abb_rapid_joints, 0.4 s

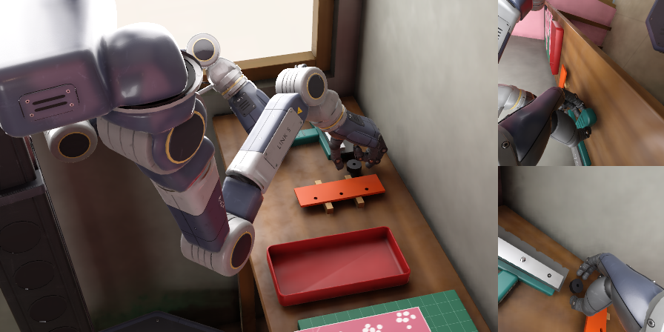R joints -29 21 -6 90 -24 -84 44, 501 -20 825, 1 0 -100, 98 -22 1, 41, tips 15 18 124, 24 75 125, 6 75 125, -10 41 65, -21 40 59. L joints -9 -11 10 117 39 -75 -111, 399 115 822, 64 2 -76, 10 99 11, 27, tips 16 -25 124, 24 -67 125, 6 -66 125, -10 -43 56, -22 -42 51. Torso joints 572. Base. Camera -40 -807 1638, 28 70 -66, 92 -40 -3
T_ROB_R: MoveAbsJ [-28.8,21.1,-5.7,90.0,-24.4,-83.7,43.9], vmax, fine, tool0;
T_ROB_R: g_MoveTo 41.5;
T_ROB_R: Set_thumb [14.9,18.5,123.8];
T_ROB_R: Set_index [23.5,75.0,124.8];
T_ROB_R: Set_middle [5.8,74.8,124.9];
T_ROB_R: Set_ring [-9.7,40.9,65.0];
T_ROB_R: Set_little [-21.4,39.6,58.9];
T_ROB_L: MoveAbsJ [-8.9,-11.2,10.0,116.9,38.7,-75.5,-111.3], vmax, fine, tool0;
T_ROB_L: g_MoveTo 26.5;
T_ROB_L: Set_thumb [15.5,-24.9,124.2];
T_ROB_L: Set_index [24.3,-66.6,125.3];
T_ROB_L: Set_middle [5.8,-66.3,125.5];
T_ROB_L: Set_ring [-10.4,-43.2,55.7];
T_ROB_L: Set_little [-21.9,-41.7,50.8];
Set_torso [571.9];
Set_base [0.0,0.0,0.0];

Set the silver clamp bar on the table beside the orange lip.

T_ROB_R: MoveAbsJ [-32.0,28.9,-6.7,88.8,-24.9,-92.3,44.3], vmax, fine, tool0;
T_ROB_R: Set_thumb [15.0,18.4,123.8];
T_ROB_R: Set_middle [5.8,74.9,124.8];
T_ROB_R: Set_ring [-9.7,40.4,66.4];
T_ROB_R: Set_little [-20.7,39.2,59.5];
T_ROB_L: MoveAbsJ [-8.9,-11.1,9.9,116.9,38.6,-75.5,-111.3], vmax, fine, tool0;
T_ROB_L: g_MoveTo 12.0;
T_ROB_L: Set_thumb [17.6,-58.9,111.3];
T_ROB_L: Set_index [21.5,-48.7,119.2];
T_ROB_L: Set_middle [6.0,-49.7,118.6];
T_ROB_L: Set_ring [-10.1,-42.7,55.8];
T_ROB_L: Set_little [-21.3,-41.1,51.3];
Set_base [-0.1,-0.2,0.0];
